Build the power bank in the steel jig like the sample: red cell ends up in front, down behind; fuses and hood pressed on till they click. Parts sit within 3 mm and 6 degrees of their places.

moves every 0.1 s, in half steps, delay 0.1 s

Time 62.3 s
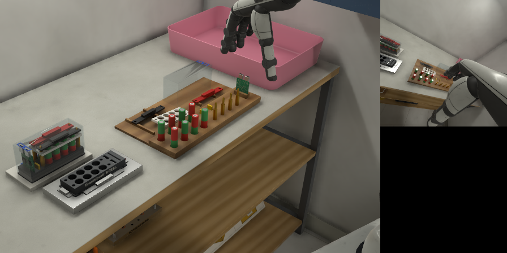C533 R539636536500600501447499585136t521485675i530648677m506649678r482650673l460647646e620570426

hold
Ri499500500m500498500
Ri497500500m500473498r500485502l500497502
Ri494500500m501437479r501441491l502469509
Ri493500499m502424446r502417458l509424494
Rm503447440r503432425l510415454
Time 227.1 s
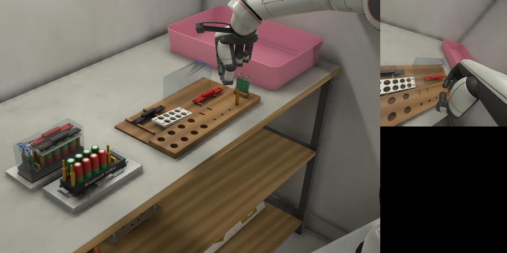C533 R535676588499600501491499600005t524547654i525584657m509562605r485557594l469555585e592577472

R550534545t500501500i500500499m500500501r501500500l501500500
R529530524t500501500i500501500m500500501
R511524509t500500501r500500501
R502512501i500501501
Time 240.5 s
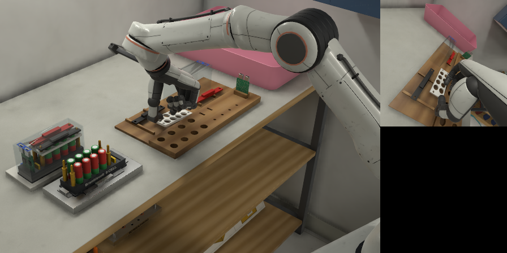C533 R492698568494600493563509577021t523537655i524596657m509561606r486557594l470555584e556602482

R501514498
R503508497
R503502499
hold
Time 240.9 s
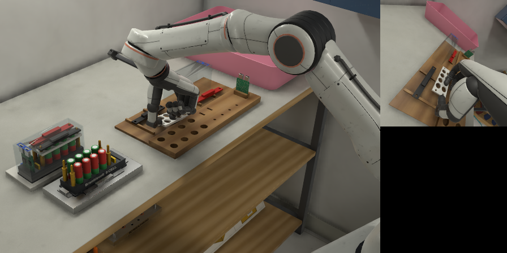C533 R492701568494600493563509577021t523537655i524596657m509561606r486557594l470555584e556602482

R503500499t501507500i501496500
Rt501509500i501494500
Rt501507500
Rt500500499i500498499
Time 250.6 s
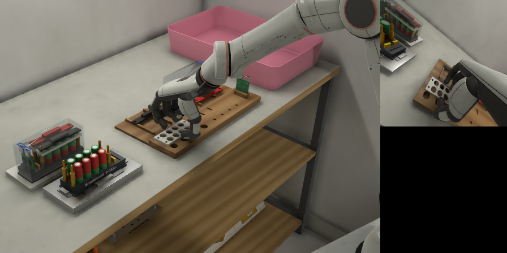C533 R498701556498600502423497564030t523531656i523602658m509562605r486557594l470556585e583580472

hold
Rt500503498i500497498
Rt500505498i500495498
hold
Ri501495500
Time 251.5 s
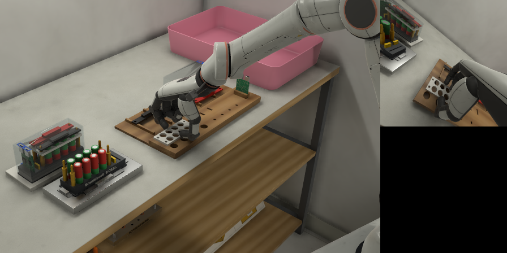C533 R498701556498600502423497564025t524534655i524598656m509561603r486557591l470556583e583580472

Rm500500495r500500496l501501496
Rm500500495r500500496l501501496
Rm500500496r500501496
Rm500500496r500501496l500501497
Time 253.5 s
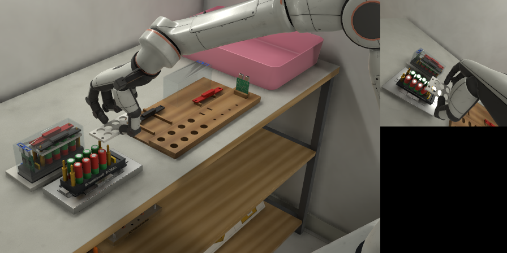C533 R458675516498600502424497565026t524534655i524598656m509564589r485561579l469559572e576577456

R437506432
R452518447
R475524473
R492524490499500502500
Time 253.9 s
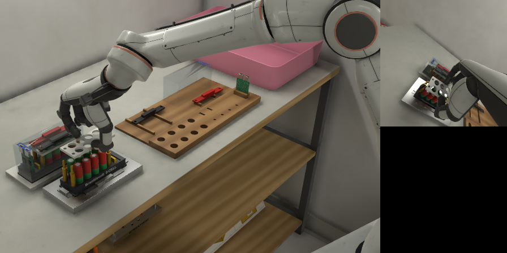C533 R447678505499600502424498565026t524534655i524598656m509564589r485561579l469559572e569581454

R501512498
hold
hold
hold
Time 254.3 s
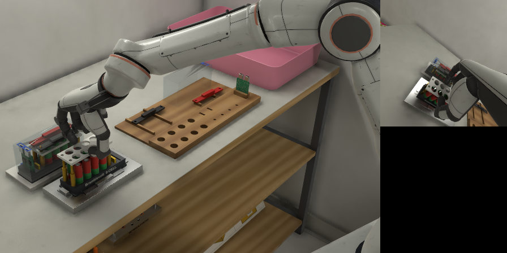C533 R447680505498600502424497565026t524534655i524598656m509564589r485561579l469559572e568581454

hold
hold
R504498502
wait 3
R503500499
R502502501499500497500
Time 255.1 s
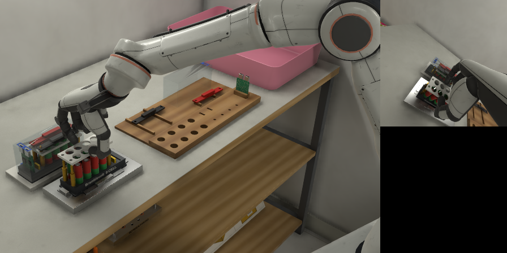C533 R447680505498600502424497565026t524534655i524598656m509564589r485561579l469559572e568581454

R502506501
R504508502
R504508500
R503504499
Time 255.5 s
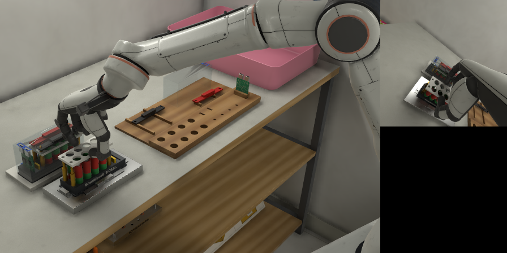C533 R447682505499600501424499565026t524534655i524598656m509564589r485561579l469559572e567582455

R503504499
R503504499
R503506499
R503508499
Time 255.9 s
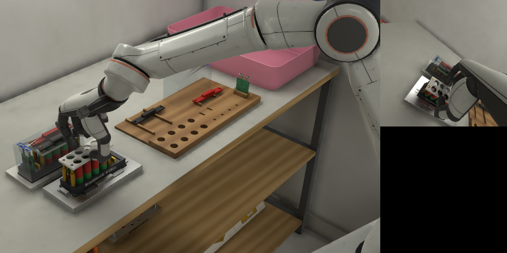C533 R447684505499600501424499565026t524534655i524598656m509564589r485561579l469559572e567582455

R503510499
R502508501
R502508501
R503508499
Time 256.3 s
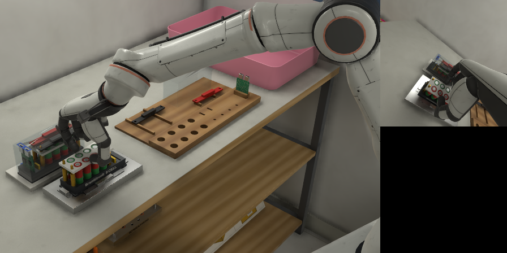C533 R447686505499600501424499565026t524534655i524598656m509564589r485561579l469559572e566582455

R503508499
hold
R502500501
R503498499
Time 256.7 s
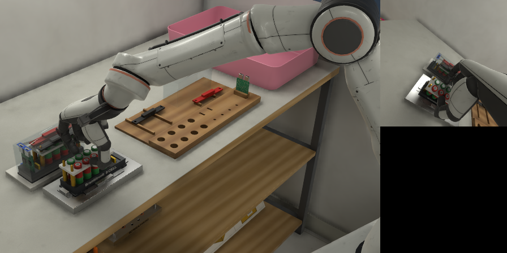C533 R447688505499600501424499565026t524534655i524598656m509564589r485561579l469559572e565583455

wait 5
Rt500504499i500497500
Rt500501500i500499500
Rt500499500i500501500
R502498501t500498500i500502500
Rt500497500i500503501
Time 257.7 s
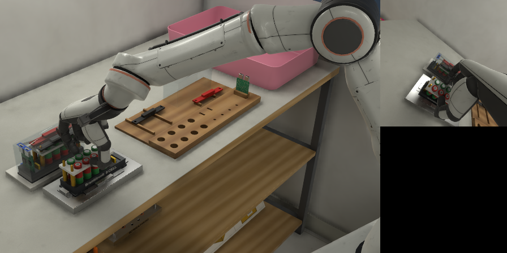C533 R447688505499600501424499565027t524534655i524599656m509564589r485561579l469559572e565583455

Rt499497502i499503502m500499505r500499502l500499502
Rm500499508r500497509l501497507
Rm500499508r500498506l501498505
Rm500500508r501496506l501498508
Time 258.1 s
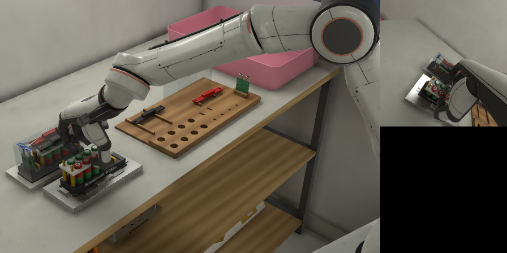C533 R447688505499600501424499565031t523530657i523602658m509563595r486559585l469557577e565583455

Rm500499507r501497505
R503492499m500499506l501499505
R503480499r500500503
R506466505500502500500l500500502
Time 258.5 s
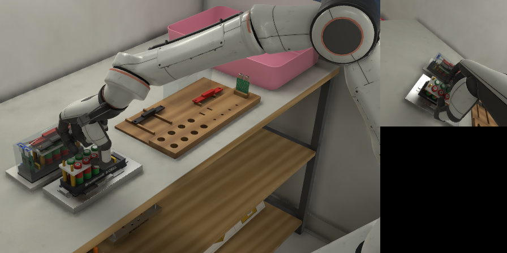C533 R447687505499600501424499565030t523530657i523602658m509562604r487556591l470555583e566582455

R516452518500508500500m500500501r499501502l500500501
R531446538500518500500
R546448558500526500500r500501502
R556460574500532500500r500501501
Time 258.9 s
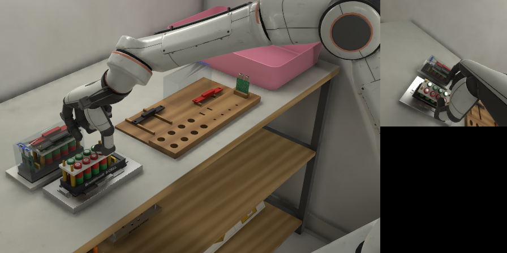C533 R451677511499600501430498572030t523530657i523602658m509562605r486556593l469555584e571580455

R561470583500536500500
R563480584500538500500
R561486583501538498500
R561492583501538498500
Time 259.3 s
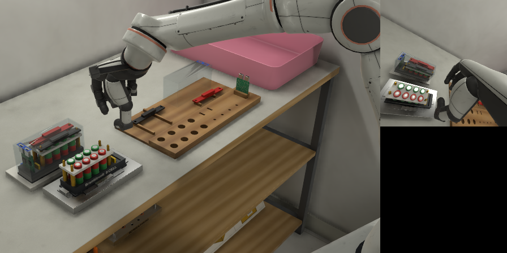C533 R464671529498600501452499588030t523530657i523602658m509562605r486557594l469555584e574579458

R561496583503536499500
R562498585503536499500
R561500583501538498500
R561504583502538496500
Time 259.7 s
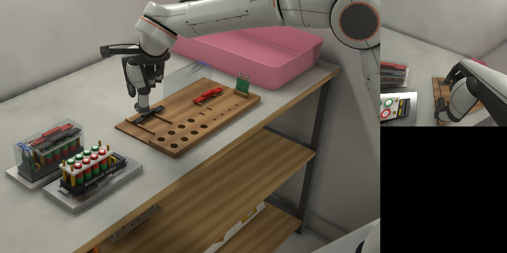C533 R477671547498600501478499597030t523530657i523602658m509562605r486557594l469555584e574580463

R563506584503538497500
R561508583503536499500
R562510585503536499500
R562512585501538498500
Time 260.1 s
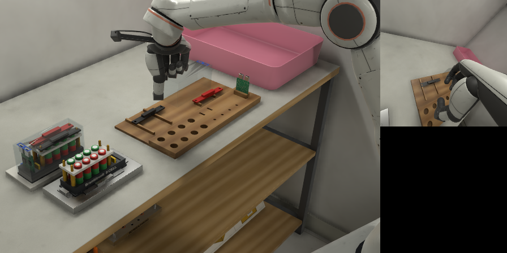C533 R490672565499600501506499600030t523530657i523602658m509562605r486557594l469555584e572583470

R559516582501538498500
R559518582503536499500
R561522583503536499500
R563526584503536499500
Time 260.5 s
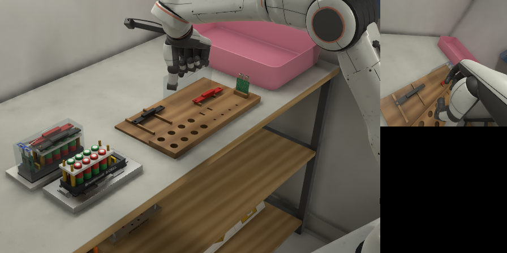C533 R503676583499600501533499594030t523530657i523602658m509562605r486557594l469555584e569591480

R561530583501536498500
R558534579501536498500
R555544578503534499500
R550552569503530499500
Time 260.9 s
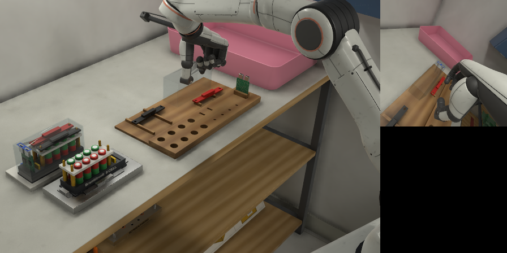C533 R515683601500600501557499582030t523530657i523602658m509562605r486557594l469555584e566603494

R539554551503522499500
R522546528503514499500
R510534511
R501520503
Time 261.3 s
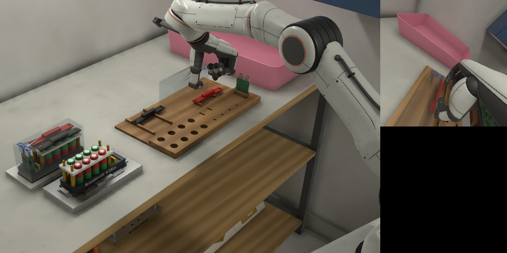C533 R522694611501600502569498572030t523530657i523602658m509562605r486557594l469555584e564613501

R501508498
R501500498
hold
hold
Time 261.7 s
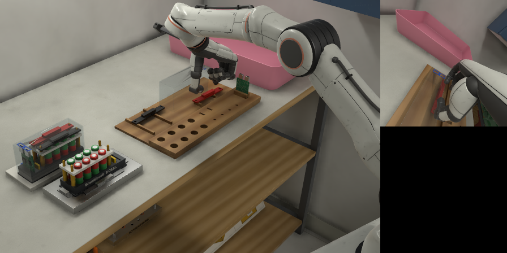C533 R522696611501600502569498572030t523530657i523602658m509562605r486557594l469555584e564613501

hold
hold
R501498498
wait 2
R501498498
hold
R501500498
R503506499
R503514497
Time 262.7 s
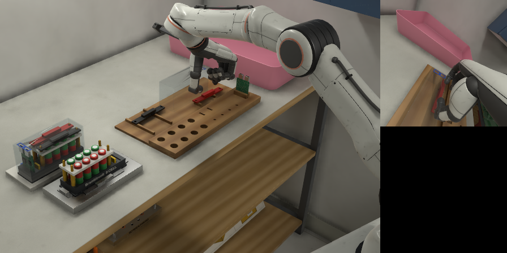C533 R522697611501600502569498572030t523530657i523602658m509562605r486557594l469555584e563613501

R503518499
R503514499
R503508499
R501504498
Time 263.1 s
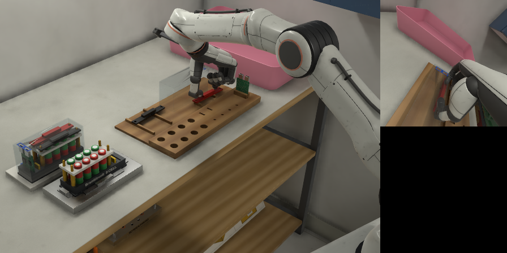C533 R522700611501600502569498572030t523530657i523602658m509562605r486557594l469555584e563614501

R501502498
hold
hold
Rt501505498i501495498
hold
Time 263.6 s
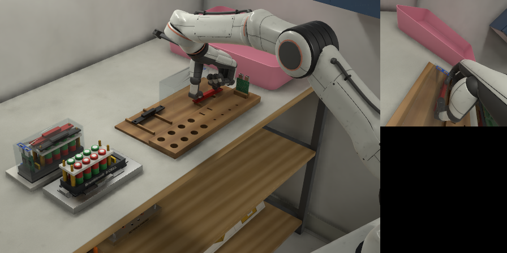C533 R522701611501600502569498572029t523531656i523601658m509562605r486557594l469555584e563614501

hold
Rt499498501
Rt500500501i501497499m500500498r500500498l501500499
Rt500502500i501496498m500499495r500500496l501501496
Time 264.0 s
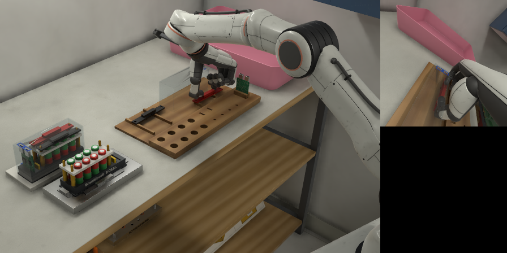C533 R522700611501600502569498572026t523533656i524598656m509562605r486557593l470555584e563614501

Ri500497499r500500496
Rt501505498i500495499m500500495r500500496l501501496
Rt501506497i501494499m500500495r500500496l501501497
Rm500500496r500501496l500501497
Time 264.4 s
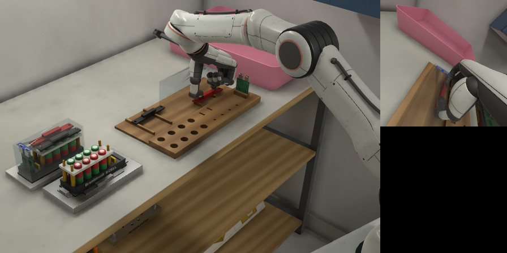C533 R522700611501600502569498572025t524533655i524597656m509561598r486557588l470557579e563614501

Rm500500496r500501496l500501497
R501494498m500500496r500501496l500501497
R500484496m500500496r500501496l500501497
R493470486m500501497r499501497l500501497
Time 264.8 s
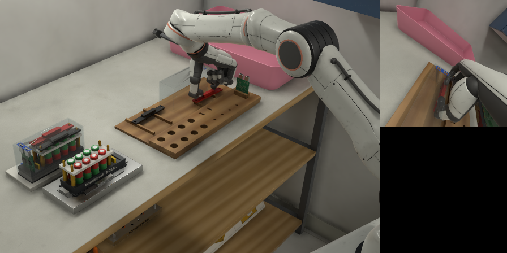C533 R522699610501600502569498572025t524533655i524597657m509561593r486558583l469558575e563614501

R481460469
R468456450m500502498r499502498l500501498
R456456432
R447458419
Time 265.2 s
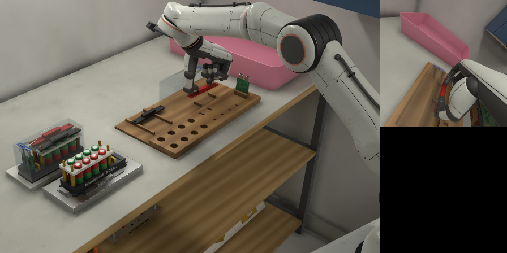C533 R515691601500600503569498573026t524533655i524597657m509563590r485560580l469560572e562607494

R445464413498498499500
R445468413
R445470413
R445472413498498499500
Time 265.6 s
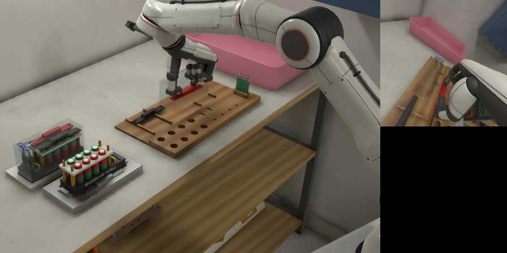C533 R503684582501600503568497573026t524533655i524597657m509564590r485560580l469560572e559601484

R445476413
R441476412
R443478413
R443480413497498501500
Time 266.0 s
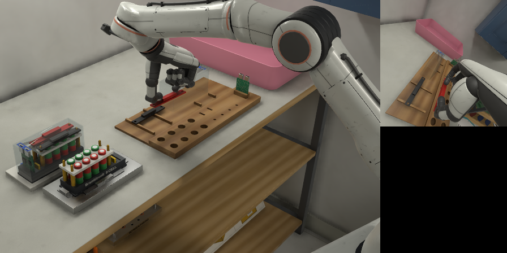C533 R490679563501600503568497574026t524533655i524597657m509564590r485560580l469560572e555598476

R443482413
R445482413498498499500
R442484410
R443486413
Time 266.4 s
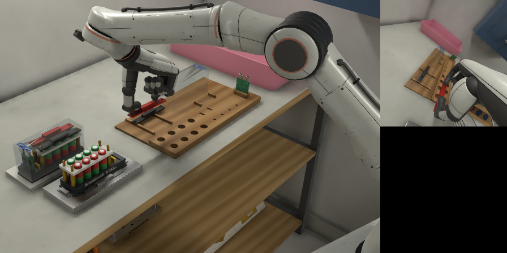C533 R477675543501600503567497574026t524533655i524597657m509564590r485560580l469560572e550599468

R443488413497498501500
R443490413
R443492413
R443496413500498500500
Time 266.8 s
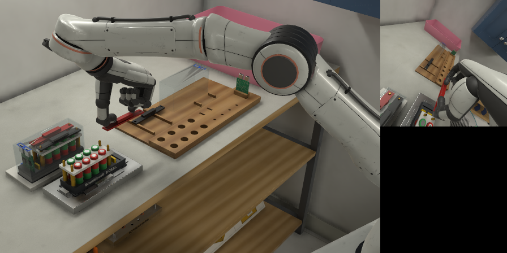C533 R464673524501600502566498575026t524533655i524597657m509564590r485560580l469560572e543604461

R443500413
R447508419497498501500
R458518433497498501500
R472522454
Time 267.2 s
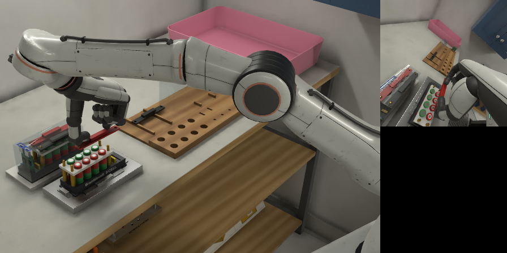C533 R452675507501600502565497576026t524533655i524597657m509564590r485560580l469560572e535614455

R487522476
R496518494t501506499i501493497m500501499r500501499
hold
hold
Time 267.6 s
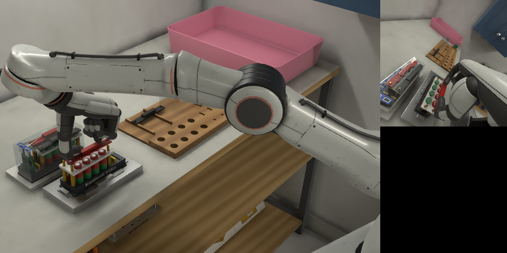C533 R450679504501600502565498576027t524533655i524597657m509564589r486561579l469560572e533617454

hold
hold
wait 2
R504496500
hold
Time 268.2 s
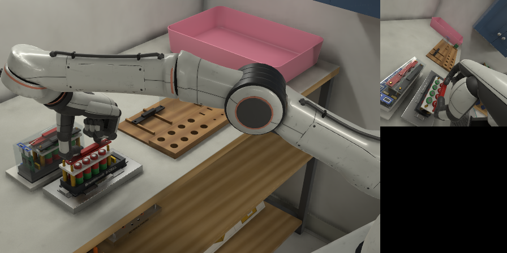C533 R450679504501600502565498576027t524533655i524597656m509565589r486561579l469560572e533616454

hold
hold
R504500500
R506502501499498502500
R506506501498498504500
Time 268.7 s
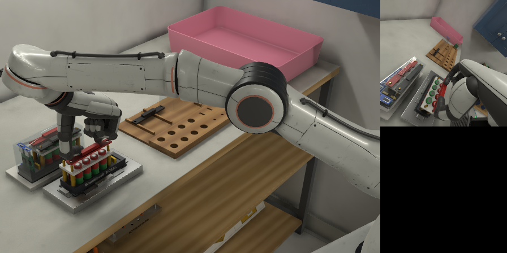C533 R450679504501600502565498576027t524533655i524597656m509565589r486561579l469560572e534615454

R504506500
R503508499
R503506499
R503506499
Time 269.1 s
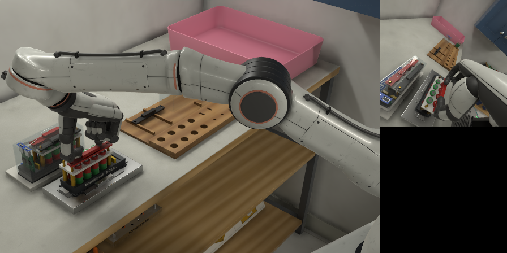C533 R450681504499600501564500576027t524533655i524597656m509565589r486561579l469560572e535614454

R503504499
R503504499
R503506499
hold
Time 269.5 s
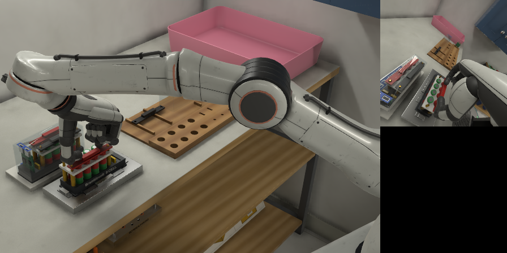C533 R450683504499600501564500577027t524533655i524597656m509565589r486561579l469560572e534614454

hold
R503498499
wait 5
Rt500504499i500497499
Rt500501500i500499500
Rt500499500i500501500
Rt500498500i500502500
Rt500497500i500503500
Rt499497502i499504502m500499505r500499502l501498503
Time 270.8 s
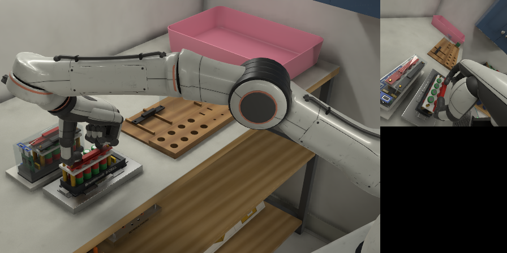C533 R450683504499600501564500577030t524531655i524599656m509565589r486561579l469560572e534614454

Rt499499502m500497510r500499505l500498505
Rt499501501i499502501m500497511r501496507l501497508
R504492500m500499509r500498508l500499505
R504484500m500500506r500500505l500501504
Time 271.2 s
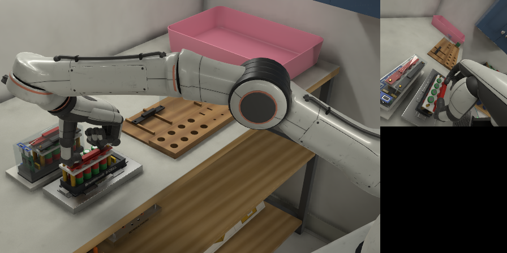C533 R450683504499600501564500577030t523530657i523602658m509561601r486557587l469556580e535614454

R503472499r500500506l501500502
R503460499m500500502r500500503l501500502
R503458499r500500503l501500502
R503466499r500500502l500499502
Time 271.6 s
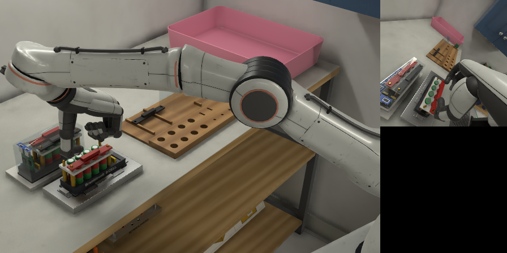C533 R450675504499600501564500576030t523531657i523602658m509561605r486558592l469557582e535613454

R503480499
hold
Rl501499501
hold
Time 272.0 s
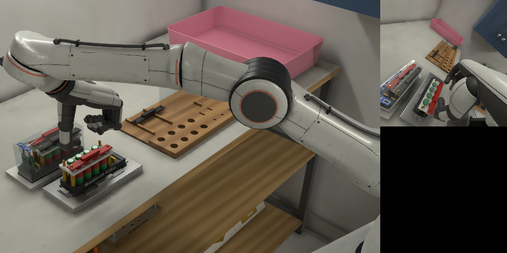C533 R450673504499600501564500577030t523531657i523602658m509561605r486557594l470555585e535614454

hold
Ri500502502
Rt500493508i498510511
Rt500478518i497527519
Rt502463518i499535515
Rt499464508i501527506
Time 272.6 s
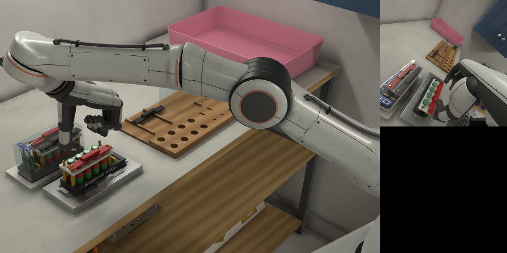C533 R450673504499600501564500576057t523515672i520624676m509561605r486557594l470555585e535614454

Rt498478500i502513500
Rt498491498i501508498
hold
Ri500503499
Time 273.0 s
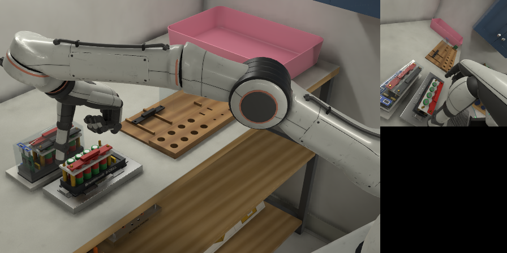C533 R450673504499600501564500576098t522485675i522647677m509561605r486557594l470555585e535614454

hold
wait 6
R505486504500498500500t500506502i500494502
R510476511500496500500
R519470531500488500500
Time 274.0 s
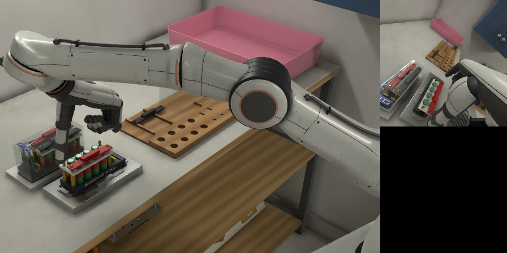C533 R451672504500600501564499577094t522488676i522645677m509561605r486557594l470555585e535612454

R529470548500478500500
R538470566500472500500
R542474576500468500500
R546482582500464500500
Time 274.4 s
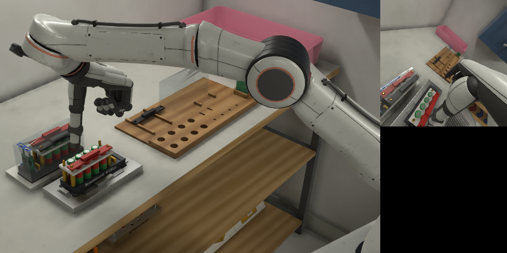C533 R457666516500600501550499587090t522491677i522642678m509561605r486557594l470555585e546599457

R547486585502464501500
R546488582501464503500
R546490582501464503500t500501500i500497500
R548492583504464502500t500507500i500491500
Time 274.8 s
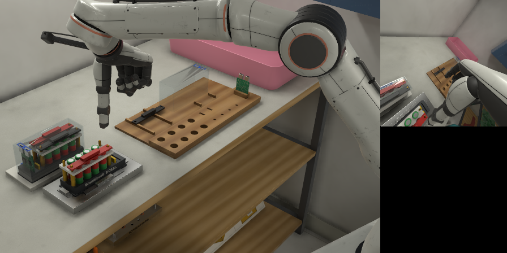C533 R466664534500600500524500597090t522491677i522642678m509561605r486557594l470555585e559588461

R547494585504464502500t500510500i500488500
R546494582502464501500t500509500i500489500
R548496583502466501500t499509499i499489500
R547498585503466503500t499509499i499489500
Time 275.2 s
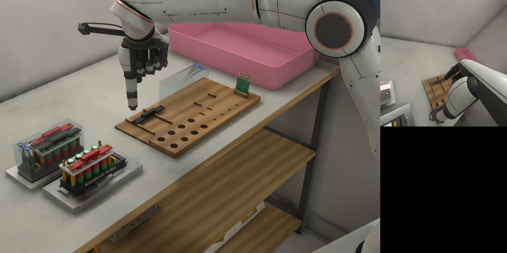C533 R476663552501600501496499600071t522502677i522628678m509561605r486557594l470555585e570583466

R547502585503464503500t500509500i500489500
R547502585503464503500t500511500i500496500
R547504585501464503500t500504500i500497500
R545504584501464503500t500503500
